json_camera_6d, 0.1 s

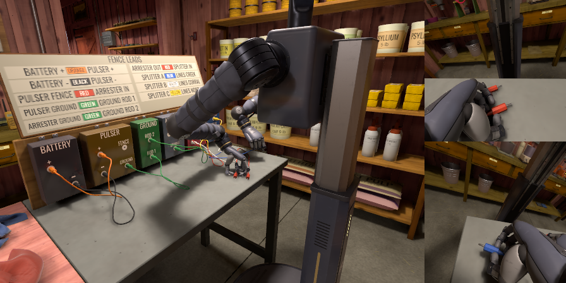R 242 46 1226, 25 88 41, 46 26 -85, 2, tips 18 34 106, 18 57 108, 7 45 62, -10 43 56, -22 42 51. L 105 155 1040, -8 99 -11, -97 -5 23, 11, tips 18 -29 107, 17 -65 108, 6 -43 74, -10 -40 66, -21 -39 59. Base. Camera 471, -2 -95 -31
{"right": {"position": [0.242, 0.046, 1.226], "rotation": [0.849, -0.406, 0.339, 0.463, 0.263, -0.846], "gripper": 0.002, "thumb": [0.018, 0.034, 0.106], "index": [0.018, 0.057, 0.108], "middle": [0.007, 0.045, 0.062], "ring": [-0.010, 0.043, 0.056], "little": [-0.022, 0.042, 0.051]}, "left": {"position": [0.105, 0.155, 1.040], "rotation": [-0.220, -0.127, -0.967, -0.972, -0.053, 0.228], "gripper": 0.011, "thumb": [0.018, -0.029, 0.107], "index": [0.017, -0.065, 0.108], "middle": [0.006, -0.043, 0.074], "ring": [-0.010, -0.040, 0.066], "little": [-0.021, -0.039, 0.059]}, "base": [0.000, 0.000, 0.000]}

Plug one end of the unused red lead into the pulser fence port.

{"right": {"position": [0.243, 0.046, 1.226], "rotation": [0.849, -0.406, 0.339, 0.463, 0.263, -0.846], "gripper": 0.000, "thumb": [0.020, 0.054, 0.094], "index": [0.023, 0.037, 0.094], "middle": [0.007, 0.045, 0.063], "ring": [-0.010, 0.043, 0.056], "little": [-0.021, 0.041, 0.051]}, "left": {"position": [0.106, 0.154, 1.040], "rotation": [-0.220, -0.126, -0.967, -0.972, -0.054, 0.228], "gripper": 0.011, "thumb": [0.017, -0.028, 0.107], "index": [0.017, -0.065, 0.108], "middle": [0.006, -0.044, 0.074], "ring": [-0.010, -0.040, 0.065], "little": [-0.021, -0.039, 0.059]}, "base": [0.000, 0.000, 0.000]}
